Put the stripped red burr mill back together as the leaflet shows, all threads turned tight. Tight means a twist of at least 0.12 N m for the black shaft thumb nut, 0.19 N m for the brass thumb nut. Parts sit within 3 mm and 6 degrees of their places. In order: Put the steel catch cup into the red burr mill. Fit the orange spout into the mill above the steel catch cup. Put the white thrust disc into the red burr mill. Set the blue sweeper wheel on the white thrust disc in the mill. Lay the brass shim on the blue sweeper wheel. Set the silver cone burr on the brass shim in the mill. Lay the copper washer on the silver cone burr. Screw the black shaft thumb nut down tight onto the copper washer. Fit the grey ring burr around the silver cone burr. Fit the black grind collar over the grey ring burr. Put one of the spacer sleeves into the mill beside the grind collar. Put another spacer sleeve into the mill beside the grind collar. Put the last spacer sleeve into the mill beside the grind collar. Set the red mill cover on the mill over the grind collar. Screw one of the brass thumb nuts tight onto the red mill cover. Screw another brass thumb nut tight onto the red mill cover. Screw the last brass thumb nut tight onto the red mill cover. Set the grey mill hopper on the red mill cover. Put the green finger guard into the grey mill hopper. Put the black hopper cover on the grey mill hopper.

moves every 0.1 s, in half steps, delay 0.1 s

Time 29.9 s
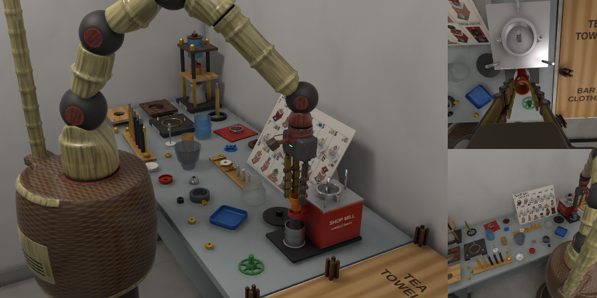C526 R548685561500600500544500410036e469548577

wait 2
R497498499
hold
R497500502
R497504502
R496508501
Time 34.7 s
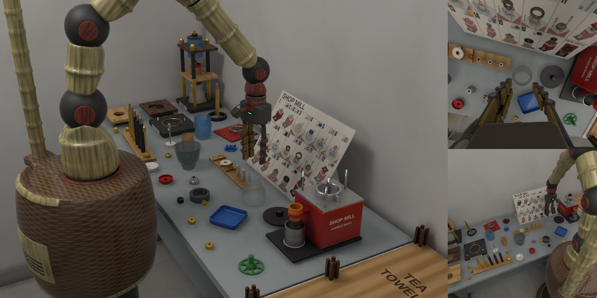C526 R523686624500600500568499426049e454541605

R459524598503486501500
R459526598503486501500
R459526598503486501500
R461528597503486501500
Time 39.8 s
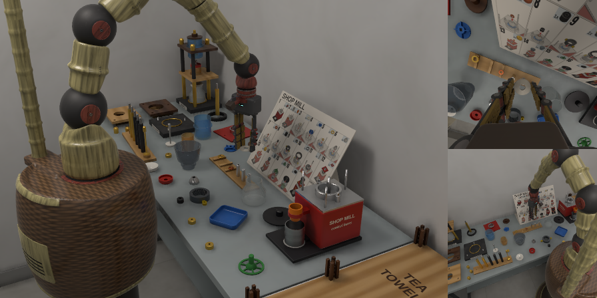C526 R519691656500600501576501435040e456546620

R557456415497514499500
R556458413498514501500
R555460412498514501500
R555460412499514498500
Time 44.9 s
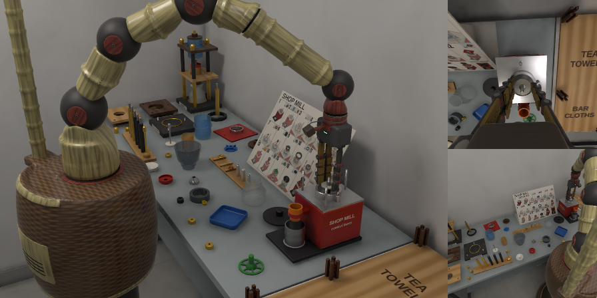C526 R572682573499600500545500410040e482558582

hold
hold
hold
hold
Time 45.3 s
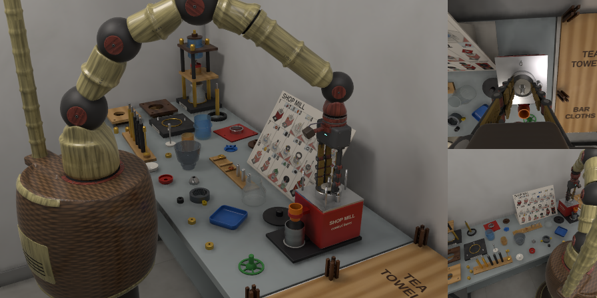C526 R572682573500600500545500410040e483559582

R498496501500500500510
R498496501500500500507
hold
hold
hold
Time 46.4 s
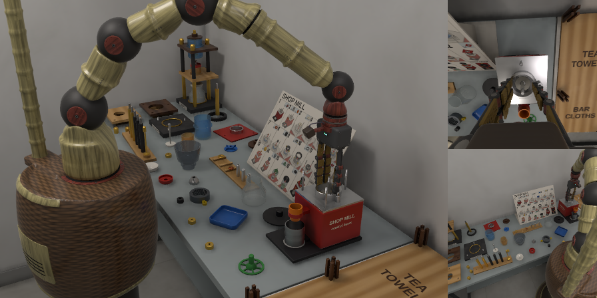C526 R572682573499600500545500410047e482559582

R484432527
R475434550500498500500
R465448571501496502500
R459466587501496502500
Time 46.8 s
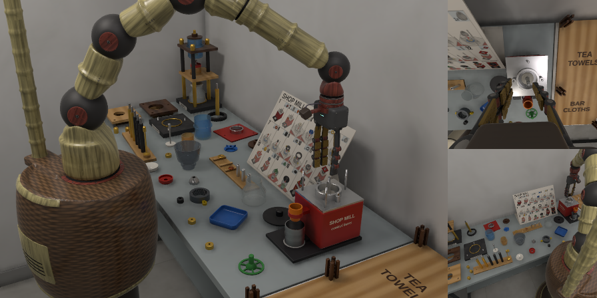C526 R570669579500600499545499411053e476551585

R455480596500496500500
R453492600500496500500
R454496602501494502500
R451502601503494501500
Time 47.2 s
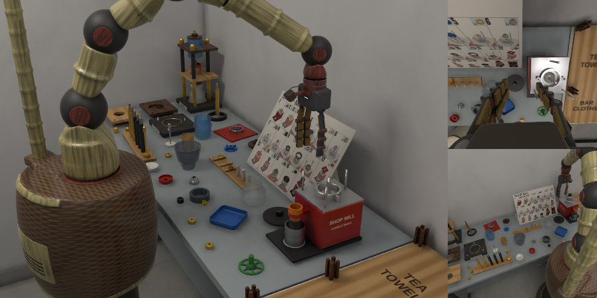C526 R562665596500600499547499412067e468545594

R451508601503494501500
R451512601501494502500
R453514600501494502500
R455516599502494499500
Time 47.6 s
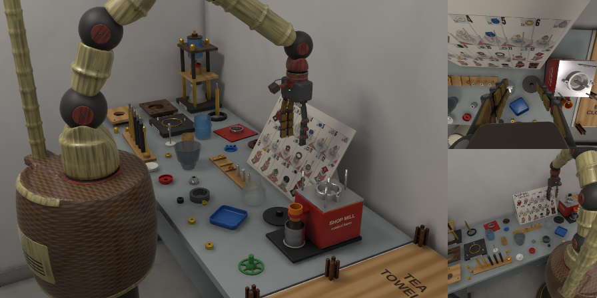C526 R553666618500600499551499414067e464543603

R455518599502494499500
R452520598501494502500
R453522600503494501500
R455524599502494499500
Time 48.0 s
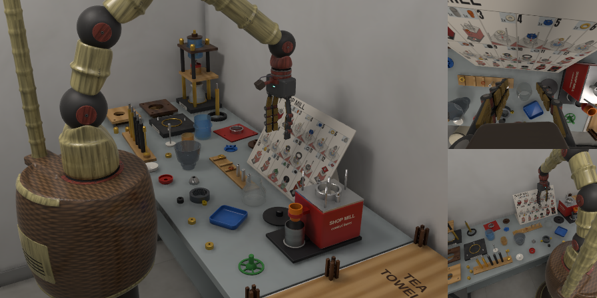C526 R542671642500600499555499417067e461544612

R454526597502494499500
R454528597503494501500
R454528597501494502500
R455530596
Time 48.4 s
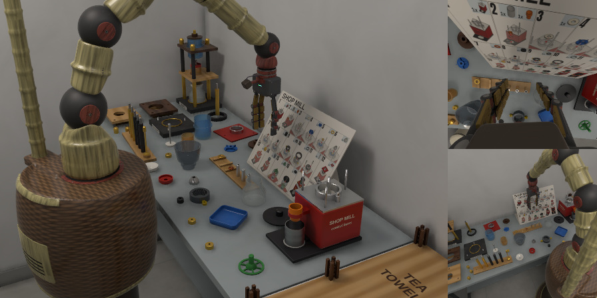C526 R533678663500600499559499419067e459546622

R457534595503496501500
R456536593503494501500
R456536593502494499500
R456538593502494499500
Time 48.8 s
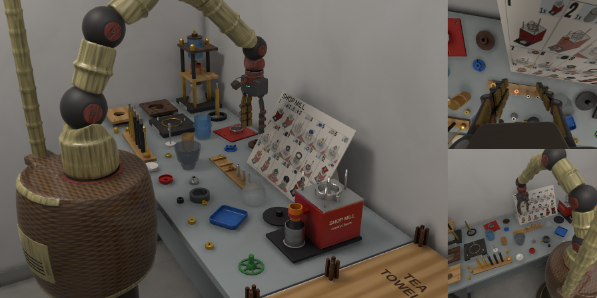C526 R526684681500600499561499421067e458552634

R457540592503494501500
R458544589503494501500
R460546588503494501500
R461552583
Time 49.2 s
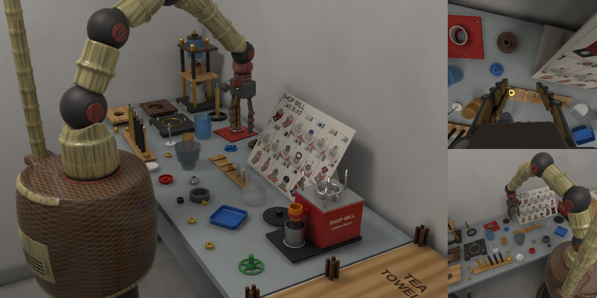C526 R515695704500600499565499424067e457559646

R467556577502496499500
R471556562
R478550547
R489538527
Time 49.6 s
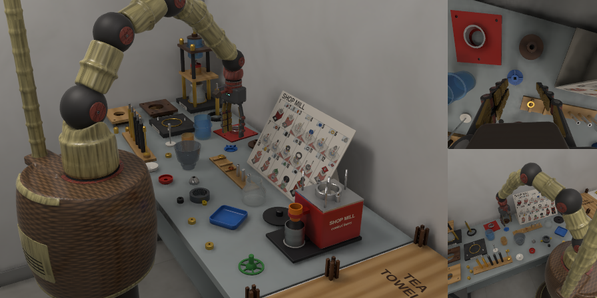C526 R508707721500600499567499426067e456570658

R495524510
R498510501
hold
hold
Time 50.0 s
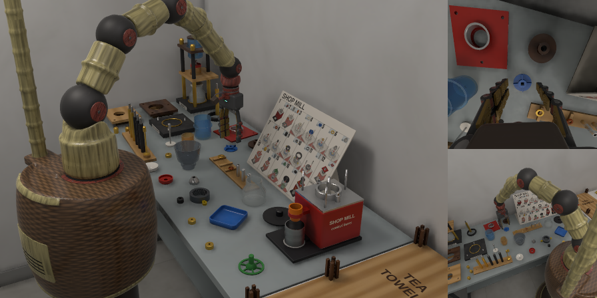C526 R506713725500600499567499426067e457575662

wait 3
R502496496
R503496493
hold
hold
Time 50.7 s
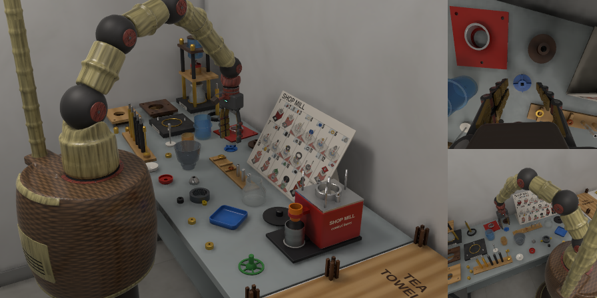C526 R506713725500600499567499426067e457575662

hold
R502514499
R502530499501502502500
R501536497
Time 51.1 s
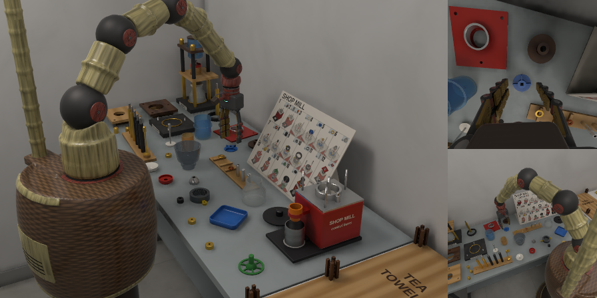C526 R507714725501600500567499426067e457576662

R501528497
R499516496
R499508496502500499477
R501502497
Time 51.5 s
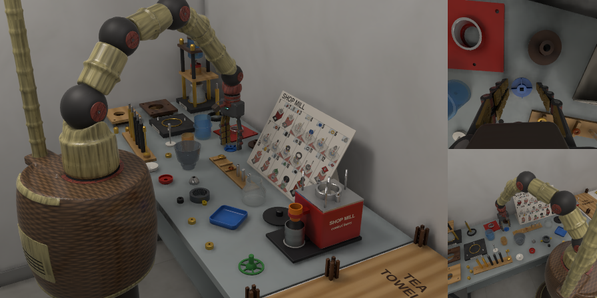C526 R507721725500600500566500425067e459580664

R499500498
hold
hold
R501496497
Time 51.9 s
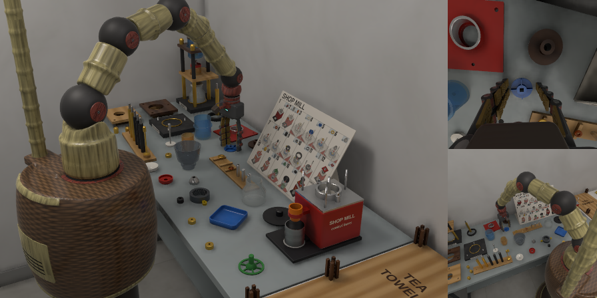C526 R507722725500600500566500425063e459581664

hold
hold
hold
R501480494
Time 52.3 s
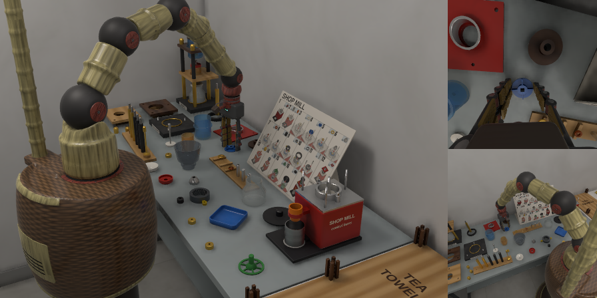C526 R507722725500600500566500425052e459581664

R504462488500502500500
R510438475
R516424459
R525418443500502500500
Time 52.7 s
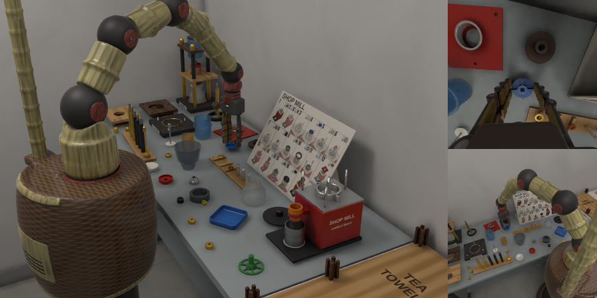C526 R508717723500600500566500425052e458576661

R531424430498504501500
R534434420498504501500
R538438416498504501500
R540444412498504501500
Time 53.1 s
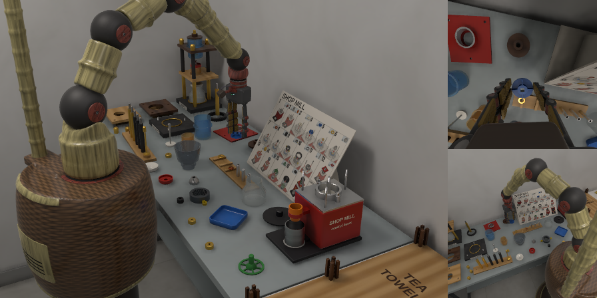C526 R514700709500600501564500423052e458563650

R541448409497504499500
R540452407497506499500
R540454407
R541456406500504500500
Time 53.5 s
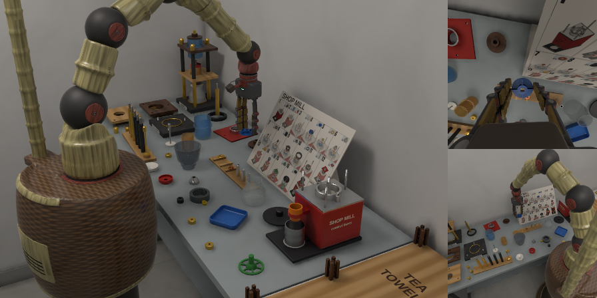C526 R522689690500600500562500421052e459554637

R542460403500506500500
R542462403498506501500
R540464404497506499500
R541464406
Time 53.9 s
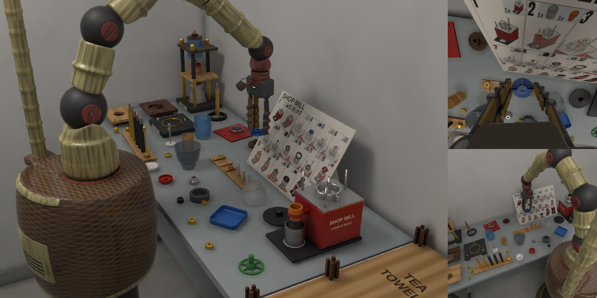C526 R531681670500600501559501419052e460549625

R543466405499504498500
R542468403498506501500
R541470402498506501500
R542470403497504499500
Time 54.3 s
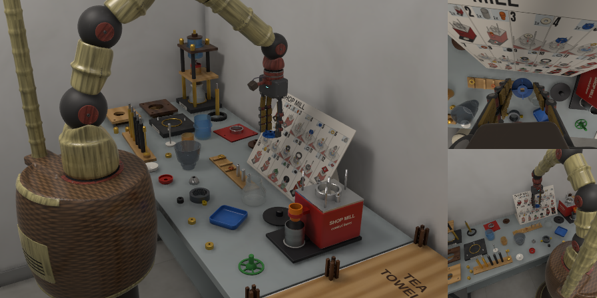C526 R539675653500600501556501417052e461545615

R539472403499504498500
R540474404499506498500
R542476403499506498500
R542478403497506499500
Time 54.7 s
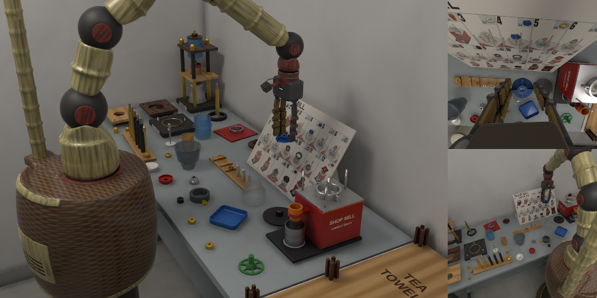C526 R549669629500600501552501415052e463544606

R541480402
R541482402497504499500
R541484402499506498500
R541488402499506498500
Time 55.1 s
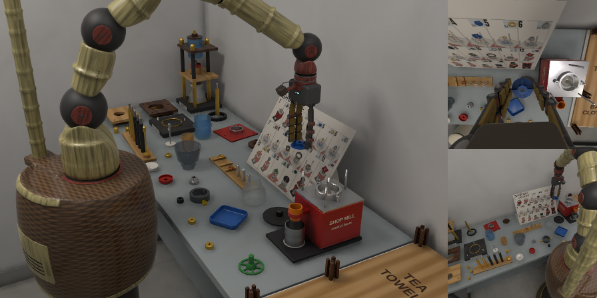C526 R559666608499600500550500413052e467545597

R539494403
R540500404499504498500
R539506410
R531516423
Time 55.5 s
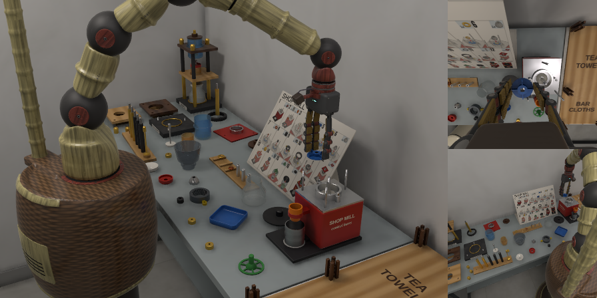C526 R568665587500600500547501411052e473549589

R523524440
R512522464497502499500
R505516482
R499506496
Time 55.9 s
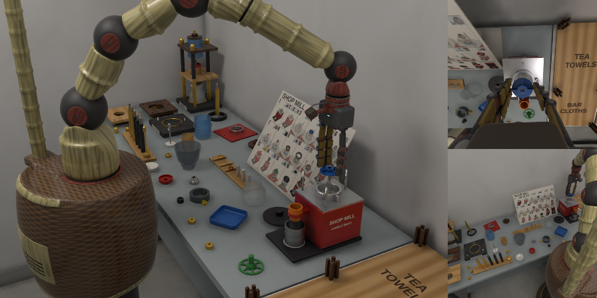C526 R574670574499600500546500411052e479555583

hold
hold
hold
hold
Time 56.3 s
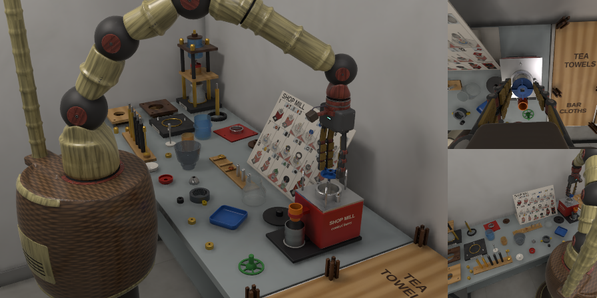C526 R574671573500600499545499411052e480555583

hold
R496496501
R494496502
hold
hold
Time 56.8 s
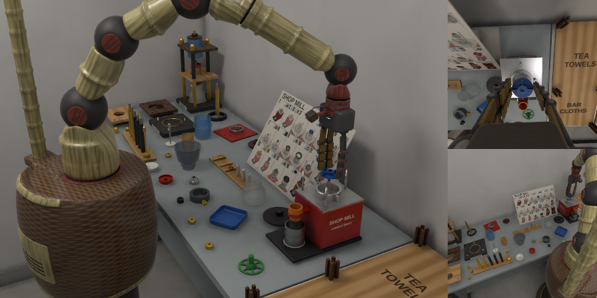C526 R574671574500600499545500411052e480555583

hold
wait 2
R496496501502500499500
hold
hold
